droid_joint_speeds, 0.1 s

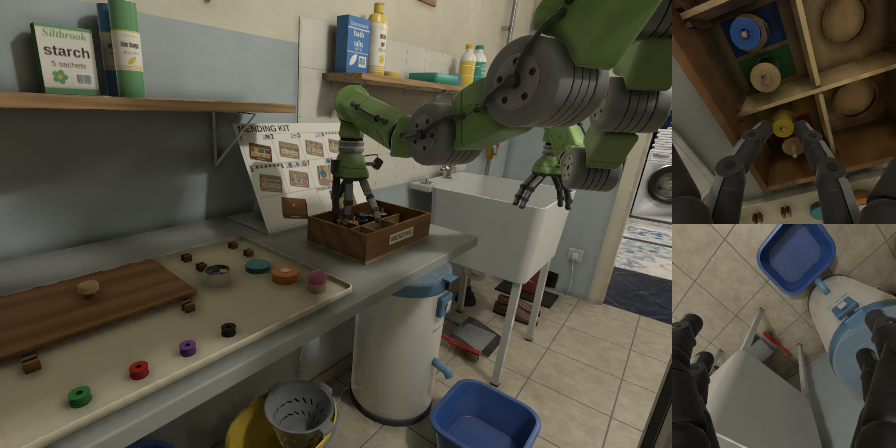R joints 62 16 8 91 113 156 5, 292 -584 61, 0 0 -100, 68 73 0, 126, tips 18 -74 147, 18 74 147, -18 74 147, -18 -74 147. L joints -21 26 27 50 131 132 132, 576 12 71, -3 2 -100, -94 34 3, 126, tips 18 103 128, 18 -105 127, -18 -17 155, -18 17 156. Torso joints 808. Base. Camera 7 698 331, 63 -71 -31, -74 -67 5

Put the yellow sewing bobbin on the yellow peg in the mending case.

[0.00, 0.00, 0.00, 0.00, 0.00, 0.00, 0.00, 0.00, 0.000, 0.000, 0.000, 0.000, 0.000, 0.000, 0.000, 0.000, 0.000, 0.000, 0.000, 0.000, 0.00, 0.00, 0.00, 0.00, 0.00, 0.00, 0.00, 0.00, 0.000, 0.000, 0.000, 0.000, 0.000, 0.000, 0.000, 0.000, 0.000, 0.000, 0.000, 0.000, 0.000, 0.000, 0.000, 0.00]
